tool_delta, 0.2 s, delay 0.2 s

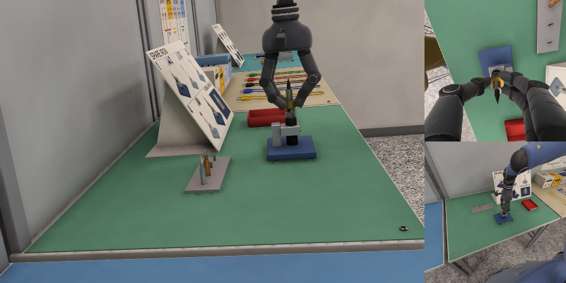R 160 209 1065, 0 100 1, -93 0 36, 15, tips 0 -19 175, 15 17 177, -15 20 178. Base. Camera 337, -3 26 96, 99 11 0

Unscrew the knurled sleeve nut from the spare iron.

R500501499500500501495t500499500i500501500m500501500 B500500500
